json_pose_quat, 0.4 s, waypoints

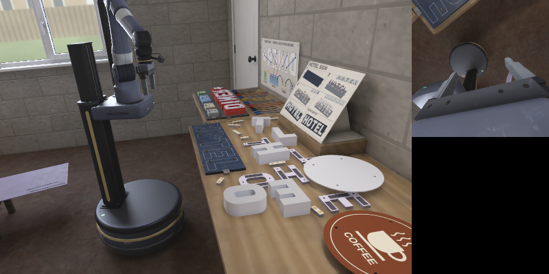R 276 -266 270, 0 0 -100, 0 -100 0, 110. Base. Camera 678 -1519 540, -11 92 -38, 99 9 -7
{"arm": {"position": [0.276, -0.266, 0.270], "rotation": [0.001, 1.000, 0.000, 0.000], "gripper": 0.110}, "base": [0.000, 0.000, 0.000]}

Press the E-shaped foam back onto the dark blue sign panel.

{"arm": {"position": [0.277, -0.267, 0.270], "rotation": [0.000, 1.000, 0.000, 0.000]}, "base": [0.033, -0.098, 0.033]}
